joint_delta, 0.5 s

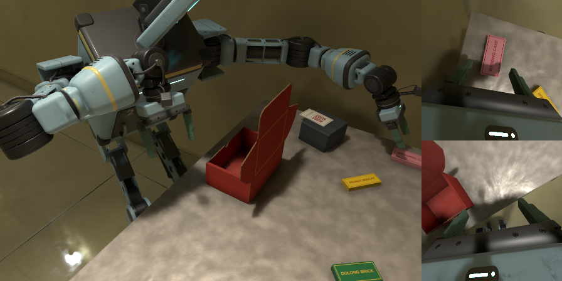R joints 142 33 -77 128 94 -100 94, 425 -107 195, 35 1 -94, 0 -100 0, 110. L joints 123 61 -84 64 72 -60 28, 697 582 78, 54 20 -82, 35 -94 1, 81. Torso joints 266. Base. Camera 1032 -431 727, -64 47 -61, 59 81 0

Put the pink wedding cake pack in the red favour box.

L477487502479498525497500
